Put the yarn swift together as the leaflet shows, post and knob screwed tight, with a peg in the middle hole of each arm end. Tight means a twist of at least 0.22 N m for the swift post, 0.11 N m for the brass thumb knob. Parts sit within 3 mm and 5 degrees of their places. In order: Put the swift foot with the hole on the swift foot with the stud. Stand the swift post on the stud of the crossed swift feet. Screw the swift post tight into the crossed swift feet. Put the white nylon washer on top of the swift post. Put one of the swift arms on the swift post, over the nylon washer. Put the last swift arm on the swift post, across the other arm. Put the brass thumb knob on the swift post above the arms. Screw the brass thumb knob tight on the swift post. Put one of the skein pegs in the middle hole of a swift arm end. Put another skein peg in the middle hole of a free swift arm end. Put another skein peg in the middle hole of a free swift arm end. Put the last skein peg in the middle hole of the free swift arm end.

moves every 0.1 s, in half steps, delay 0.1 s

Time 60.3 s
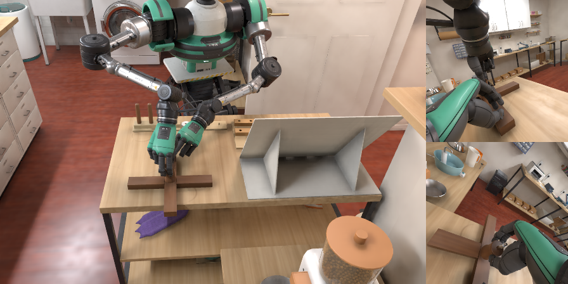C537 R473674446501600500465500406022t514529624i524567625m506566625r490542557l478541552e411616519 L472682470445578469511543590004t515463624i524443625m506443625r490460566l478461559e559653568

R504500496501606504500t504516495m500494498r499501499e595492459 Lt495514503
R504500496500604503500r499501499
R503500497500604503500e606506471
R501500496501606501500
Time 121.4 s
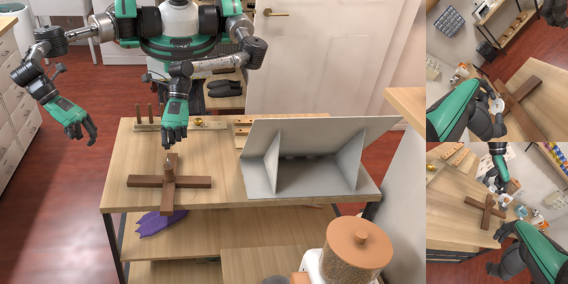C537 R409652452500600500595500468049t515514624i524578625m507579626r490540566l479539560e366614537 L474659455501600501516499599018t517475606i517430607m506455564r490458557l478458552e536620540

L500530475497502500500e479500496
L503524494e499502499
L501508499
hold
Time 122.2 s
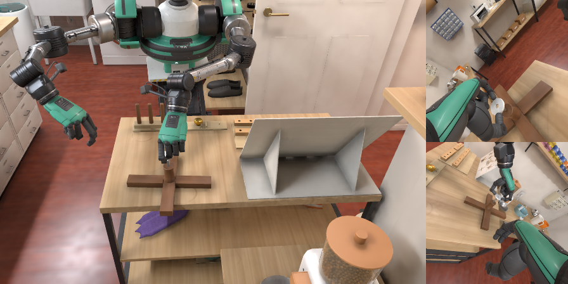C537 R409652452500600500595500468049t515514624i524578625m507579626r490540566l479539560e366614537 L473664447500600500519500598018t517475606i517430607m506455564r490458557l478458552e529619539

L501506504477500506500
L501508504485500505500
L500508503494500503500
L500506500
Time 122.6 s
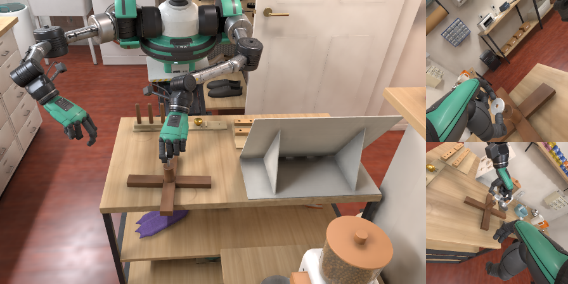C537 R409652452500600500595500468049t515514624i524578625m507579626r490540566l479539560e366614537 L473665447497599489518511598018t517475606i517430607m506455564r490458557l478458552e535622540

L500506500
L500508500
L500510500
L500514500
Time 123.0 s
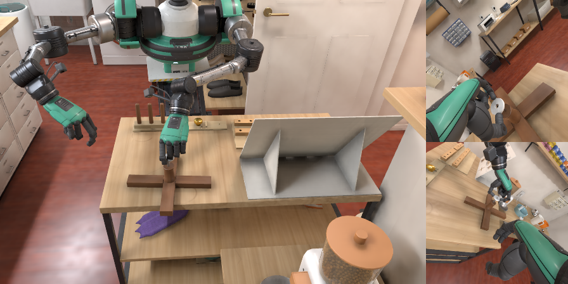C537 R409652452500600500595500468049t515514624i524578625m507579626r490540566l479539560e366614537 L473667447496599489518512598018t517475606i517430607m506455564r490458557l478458552e536623540

L499518501
L499518501
L500518500
L500518500
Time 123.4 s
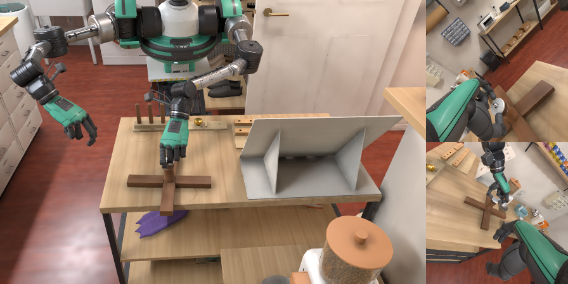C537 R409652452500600500595500468049t515514624i524578625m507579626r490540566l479539560e366614537 L473671447496599489518511598018t517475606i517430607m506455564r490458557l478458552e535625540

L501516501
L501510501
hold
hold
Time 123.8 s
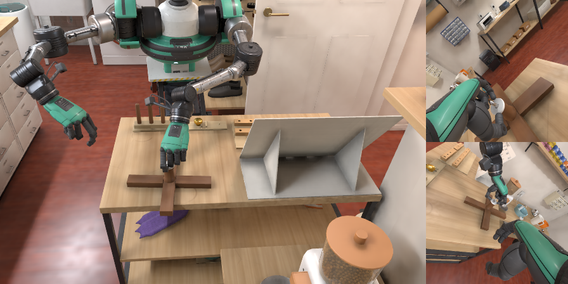C537 R409652452500600500595500468049t515514624i524578625m507579626r490540566l479539560e366614537 L473674447496599489518511598018t517475606i517430607m506455564r490458557l478458552e535626540

hold
Lt500499500i500502499
Lt501500500i500501500
Lt500501500i500499500
Lt500502500i500498500
Lt499503500i500497500
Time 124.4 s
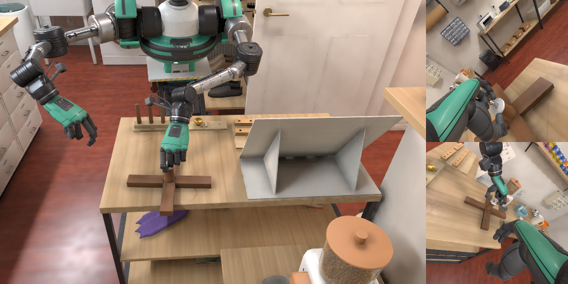C537 R409652452500600500595500468049t515514624i524578625m507579626r490540566l479539560e366614537 L473674447496599489518511598019t517476607i517429608m506455564r490458557l478458552e535626540

Lt499504500i500496500m500500501r500500501l500500501
Lt499508502i499493502m500501505r500500503l500500502
Lm500500506r500500504l501502505
Li499496501m500500506r500500504l500501503
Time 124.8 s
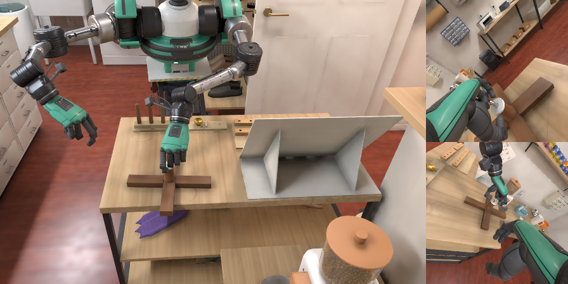C537 R409652452500600500595500468049t515514624i524578625m507579626r490540566l479539560e366614537 L473674447496599489518511598030t516484608i516422609m506456569r490458560l478459555e535626540

Lm500500505r500500503
L500486500l500500502
L500464500r500500502
L500438500m500500501
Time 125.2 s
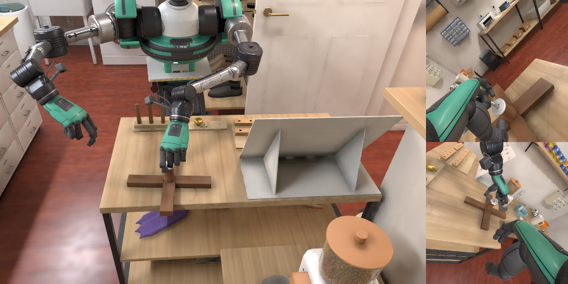C537 R409652452500600500595500468049t515514624i524578625m507579626r490540566l479539560e366614537 L473672447496599489518512598032t516485609i516420609m506456573r490458563l478460557e535626540

L500418500
L500406500r500501501l501501501e499452496
L500402500e494450497
L500402500r500501501e490454499
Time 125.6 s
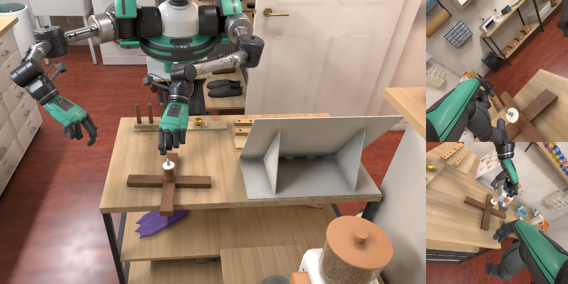C537 R409652452500600500595500468049t515514624i524578625m507579626r490540566l479539560e366614537 L473651446496599489518512598032t516485609i516420609m506456574r490459565l479461559e535616539

L499402501r500501501l500500501e487452499
L501404501e484452499
L500404500e479452502
L500418500
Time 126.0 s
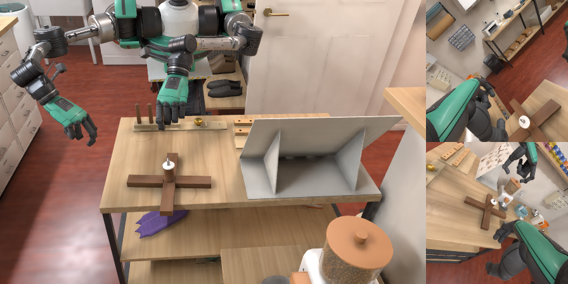C537 R409652452500600500595500468049t515514624i524578625m507579626r490540566l479539560e366614537 L473633447496599489518511598032t516485609i516420609m506456574r490460566l478461560e533608539

L501440501
L500464500
L500484500
L500496500
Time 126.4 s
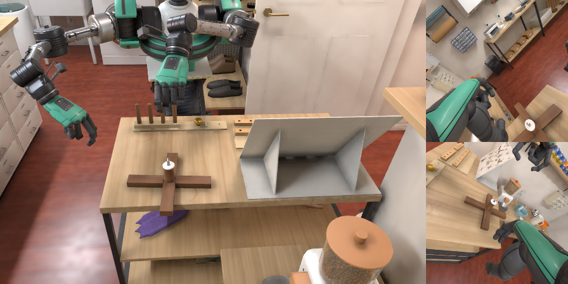C537 R409652452500600500595500468049t515514624i524578625m507579626r490540566l479539560e366614537 L473621447496599489518511598032t516485609i516420609m506456574r490460566l478461560e529601540

hold
hold
B500502504
B501508518
B502516536
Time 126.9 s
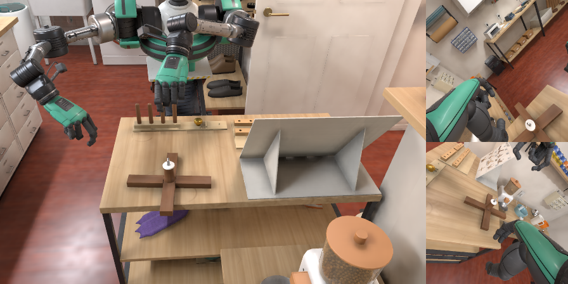C537 R410652452500600500595500468049t515514624i524578625m507579626r490540566l479539560e366614537 L474621447497599489518511598032t516485609i516420609m506456574r490460566l478461560e530601540

B502523550
B502527558
B503527558
B502523549
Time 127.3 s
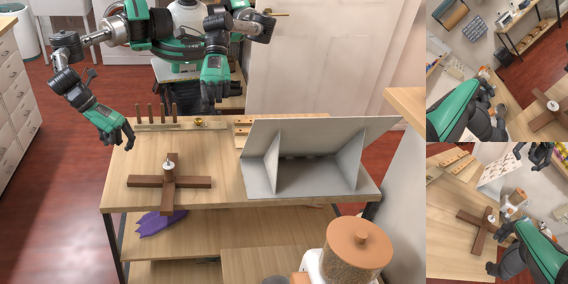C537 R442652447500600500598500482049t515514624i524578625m507579626r490540566l479539560e387614525 L507621450498599489504511599032t516485609i516420609m506456574r490460566l478461560e548601551

B501516535
B501507517
hold
hold
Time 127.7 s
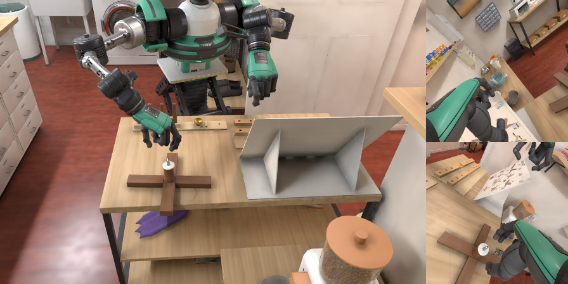C537 R468651446500600500600500492049t515514624i524578625m507579626r490540566l479539560e404614517 L531621457499599488494512599032t516485609i516420609m506456574r490460566l478461560e562601561

hold
hold
hold
hold
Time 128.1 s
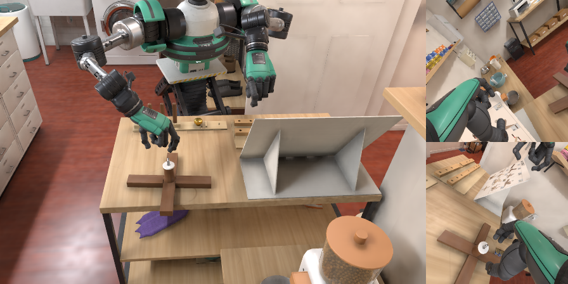C537 R467652446500600500600500492049t515514624i524578625m507579626r490540566l479539560e404614517 L531621456499599489494511599032t516485609i516420609m506456574r490460566l478461560e562601560

L497500500
hold
hold
R517488514500506500500t500502500i500498500m500497500 L513484512
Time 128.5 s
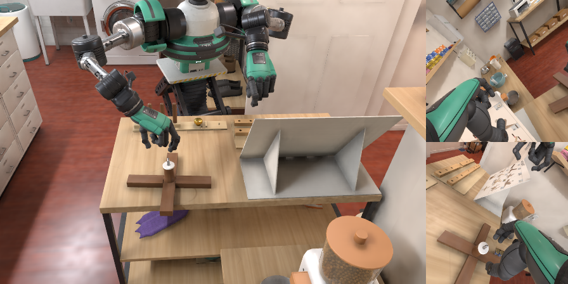C537 R467652446500600500600500492049t515514624i524578625m507579626r490540566l479539560e404614517 L530621456499599489494511599032t516485609i516420609m506456574r490460566l478461560e562601560

R535480530500514500500t500505500i500495500m500494500 L527470524503500500500
R555492547500522500500 L550474543
R572510561500528500500t500501500i500499500m500499499 L566486558504500501500
R582518568500532500500t500508499i500496499m499496498r500500499l500500499 L578496564506500500500
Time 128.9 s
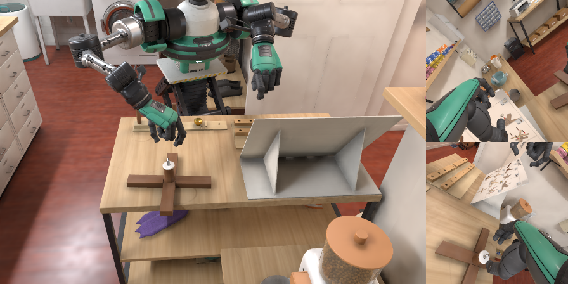C537 R476650453500600500598500480040t515519624i524574625m507574626r490540566l479539560e400614520 L538617463500599490494510599032t516485609i516420609m506456574r490460566l478461560e573601565

R583520569500534500500t500501500i500499500m499500500r499500500l500501500e492494506 L579496565506500500500e576506545
R581520569500534500500t500503500i500498500m500498500l500500499e503490497 L578496566507500501500e570504551
R581518569500534500500t500498501i500501501m500501501r500500501l500500501 L576494565507500501500
R581518569501534499500 L576494565507500501500
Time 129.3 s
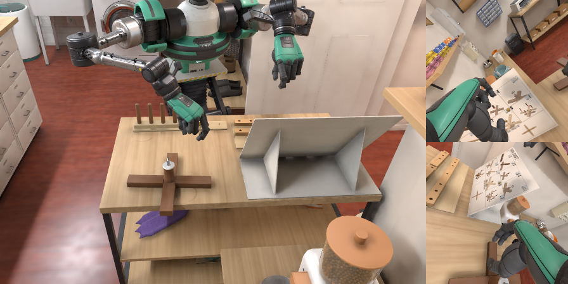C537 R492654466500600500591500459036t515521624i524573625m506573625r490540566l479539559e399613520 L553616475499600492493508599032t516485609i516420609m506456574r490460566l478461560e586603573

R582520568501534499500i500501500 L578494566506500500500
R582520568500534500500m500501500 L578496566507500498500
R583520569500534500500 L579494565508500500500
R582520568500534500500e579494470 L578494564e539502557
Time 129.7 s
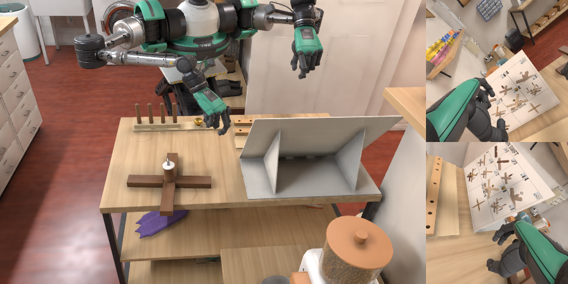C537 R510659481500600500578500438038t515520625i524573625m506573625r490540566l479539560e407613516 L570615489500600496493504600032t516485609i516420609m506456574r490460566l478461560e598605585

R582520568500534500500e590494473 L570496559506502500500e535502556
R582518568500534500500e601498475 L552506544e522506543
R582520568500534500500e609502482 L530514526504500501500
R582520568500532500500e619504492 L512512511
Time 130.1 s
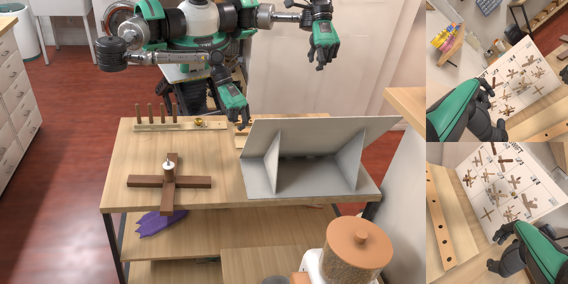C537 R530664498500600500557500418038t515520625i524573625m506574625r490540566l479539560e433612509 L585615502500600499494501600032t516485609i516420609m506456574r490460566l478461560e605607598

R582520568500532500500e625508503 L503504503
R581518569499534499500e625510515
R581518569499534499500e622512526
R581520569500532500500e625516540
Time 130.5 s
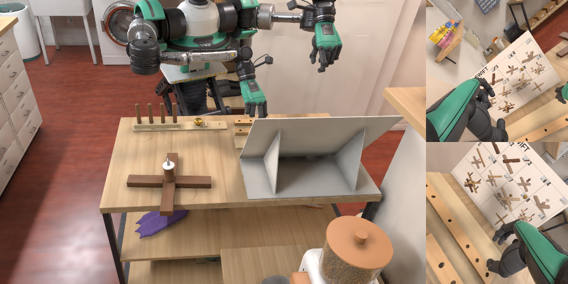C537 R546668511501600500538500408038t515520625i524573625m506574625r490540566l479539560e454614510 L586616503500600500494500600032t516485609i516420609m506456574r490460566l478461560e606607599

R582520568500532500500e620518551
R580518566499532499500e614518563
R572520564499530499500e600520569
R549530544500520500500
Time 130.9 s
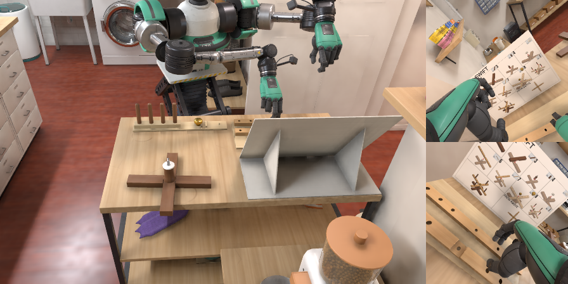C537 R564672525501600500514500401038t515520625i524573625m506574625r490540566l479539560e480617520 L586616503500600501494499600032t516485609i516420609m506456574r490460566l478461560e606607599

R522538521500508500500
R504526504e504524507
hold
hold
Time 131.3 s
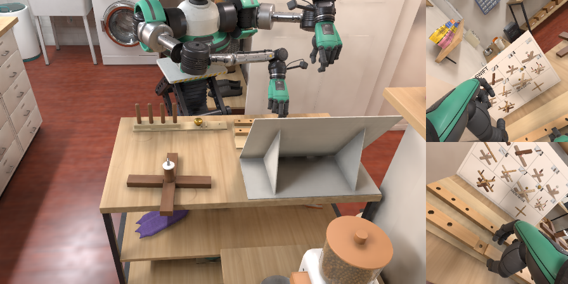C537 R571679531500600500505500400038t515520625i524573625m506574625r490540566l479539560e489622528 L586616503500600500494500600032t516485609i516420609m506456574r490460566l478461560e606607599

hold
hold
hold
L500500500
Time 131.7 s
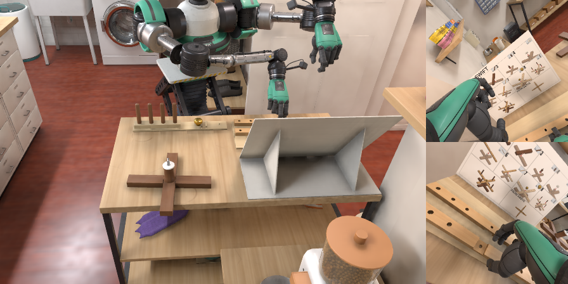C537 R571679531501600500505500400038t515520625i524573625m506574625r490540566l479539560e489623528 L586616503500600500494500600032t516485609i516420609m506456574r490460566l478461560e606607599

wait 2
R499514501
R500526503e501524504
R501528501e500530506
R500522500e500526506
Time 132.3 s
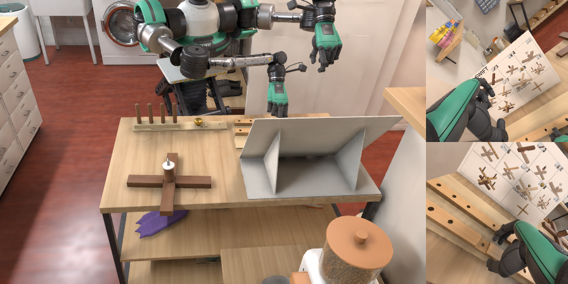C537 R571683531501600500505500400038t515520625i524573625m506574625r490540566l479539560e489627529 L586616503500600500494500600032t516485609i516420609m506456574r490460566l478461560e606607599

R500512500499502499500
hold
hold
hold
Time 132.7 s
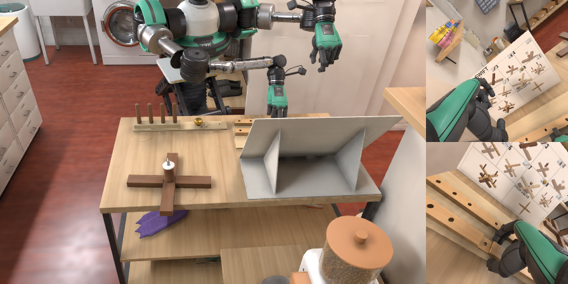C537 R571685531501600500504499400038t515520625i524573625m506574625r490540566l479539560e489629529 L586616503500600500494500600032t516485609i516420609m506456574r490460566l478461560e606607599

Rt500506500i500494500m500495500
Rt500511500i500489500m500489500
Rt500506499i500498500m500498500r500500499l500500499
Rt501517495i499493498m500493497r500500497l500500498
Rt503530488i498487495m500488494l501500497
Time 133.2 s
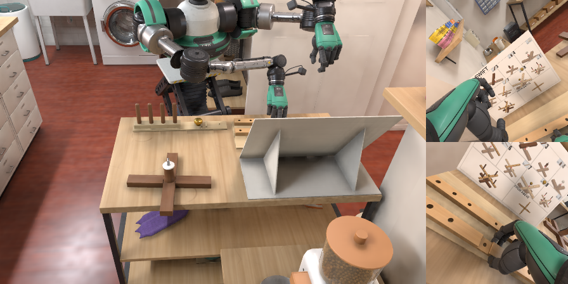C537 R571685531501600500504499400026t515527624i524568626m506568625r490540566l479539560e489628529 L586616503500600500494500600032t516485609i516420609m506456574r490460566l478461560e606607599

Rt504535484i497481493m499482492r500500497
R500490500r500500497l501501497
R500474500t504534484i498480493m499481492r500500497
R500462500r500500497l500500498
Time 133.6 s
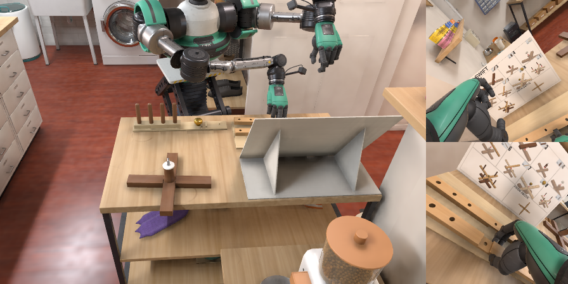C537 R571682531501600500504500400022t515531623i523567625m505567624r490540561l479540556e488628529 L586616503500600500494500600032t516485609i516420609m506456574r490460566l478461560e606607599

R499462501r500500497l500500498
R499472501l500500498
R499486499r500501497l500501498
Rt504533485l500501498
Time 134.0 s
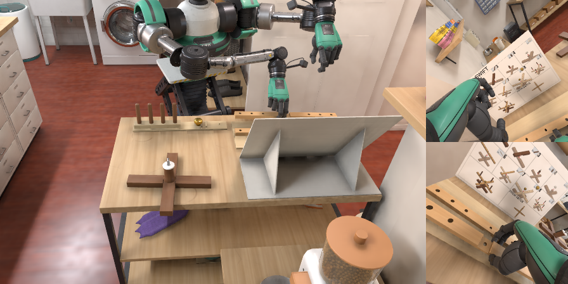C537 R571677531501600499504499400022t515530623i524567625m506567624r490540559l479540553e488625528 L586616503500600500494500600032t516485609i516420609m506456574r490460566l478461560e606607599

hold
Rt504532486i497481494m499482493r499501499l500501499
R494486497 L509492505
R484466488 L521478512
R466452472t504531487i497482494m499483493r500502499e465472467 L543478522
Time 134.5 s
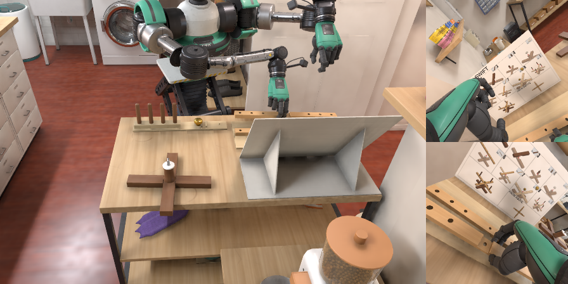C537 R570676531501600499504499400022t515530624i524567625m506567625r490541557l478541551e488625528 L587616504500600500494499600032t516485609i516420609m506456574r490460566l478461560e606607599

R441452454t503530487i497483494m499484493l500500499e444454452 L566492533
R428452442t503529488e427454446 L567508534
R424452438500502500500e421466452 L546518525
R424454438e417472459 L524516512
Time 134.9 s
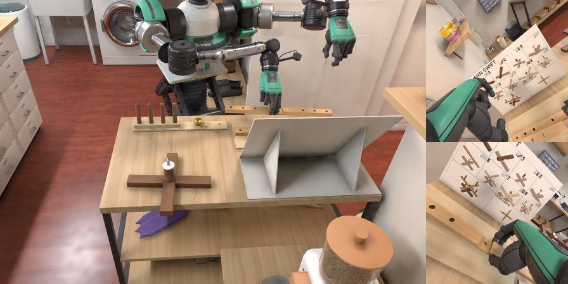C537 R559666522502600499504499400022t515530624i523567625m505567625r490543556l478542551e477617519 L599614510500600500494500600032t516485609i516420609m506456574r490460566l478461560e608608605

R422452439e417454468
R422452439e415454473 L500500500
R422452439500502500500e412470479 L499500501
R424452438e412482485
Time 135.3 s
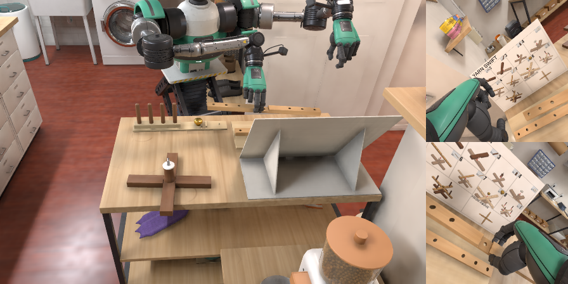C537 R543656509502600499503499400022t515530624i523567625m505567624r490543556l478542551e458609511 L602616511500600500494500600032t516485609i516420609m506456574r490460566l478461560e609609608

R425452439e416482492
R425452439e419484497
R425452439500502500500t503530487e421488502
R424452441e422490506
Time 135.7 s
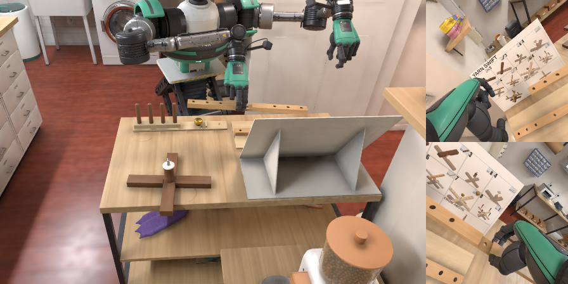C537 R526645495502600499503499400022t515530624i523567625m505567624r490543556l478542551e439605509 L602616511500600500494500600032t516485609i516420609m506456574r490460566l478461560e609609608

R424452441e427492510
R427452441e428490514
R427454441500502500500e434490517
R425452439
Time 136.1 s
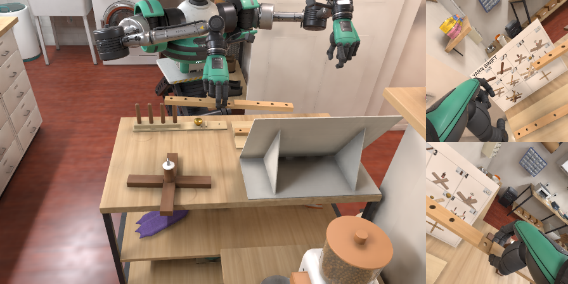C537 R509635482502600499502499400022t515530624i523567625m505567624r490543556l478542551e423603511 L602616511500600500494500600032t516485609i516420609m506456574r490460566l478461560e609609608

R425452439499502499500
R425454439
R425452439
R424454441t502531487i498482494
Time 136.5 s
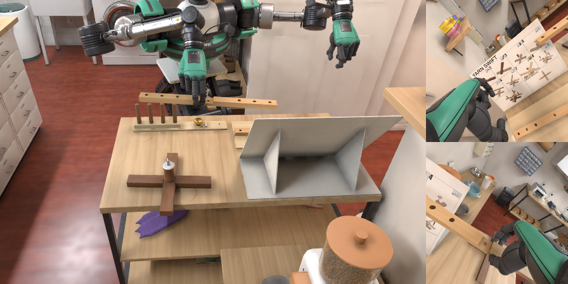C537 R493625469503600499501499400022t515530624i523567625m505567624r490543556l478542551e412602515 L602616511500600500494500600032t516485609i516420609m506456574r490460566l478461560e609609608

R422458439499502499500e468494516
R422478439e469502515
R424506441
R437544450
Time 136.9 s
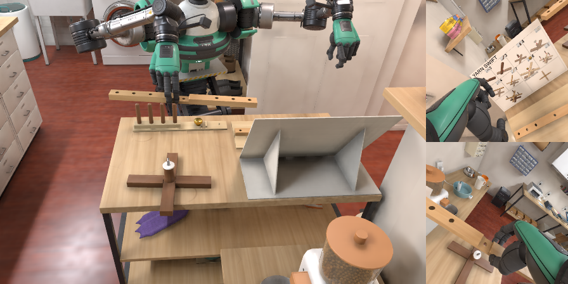C537 R476617455504600498500498400022t515530624i523567625m505567624r490543556l478542551e404602518 L602616511500600500494500600032t516485609i516420609m506456574r490460566l478461560e609609608

R460576467
R478598485
R493604496
R499604501
